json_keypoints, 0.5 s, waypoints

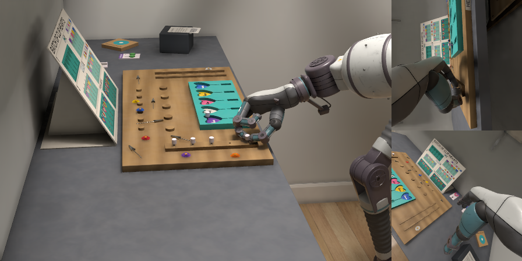R 537 -547 283, 0 0 -100, 100 0 0, 119, tips 21 -14 152, 30 130 154, 6 130 155. L 746 131 37, 73 33 -60, -46 89 -8, 0, tips 25 -42 133, 27 -68 136, 9 -55 85. Camera 1542 1374 696, -43 -81 -40, -88 47 0
{"right": {"points": [537.4, -546.5, 403.0, 468.0, -546.6, 282.9, 607.0, -546.5, 283.0], "thumb": [21.3, -13.5, 151.9], "index": [30.0, 129.6, 153.6], "middle": [5.7, 130.3, 154.5]}, "left": {"points": [658.3, 91.9, 108.9, 741.6, 140.1, 36.5, 750.8, 122.4, 38.0], "thumb": [24.9, -42.3, 133.5], "index": [27.3, -67.7, 135.9], "middle": [8.7, -54.9, 84.8]}}

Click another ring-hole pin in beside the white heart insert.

{"right": {"points": [537.3, -546.5, 403.0, 467.9, -546.6, 283.0, 606.9, -546.5, 283.1]}, "left": {"points": [655.4, 91.0, 105.7, 740.0, 139.6, 35.2, 749.2, 121.8, 36.8], "thumb": [25.0, -44.6, 132.6], "index": [27.4, -64.9, 134.7], "middle": [8.7, -55.1, 84.1]}}
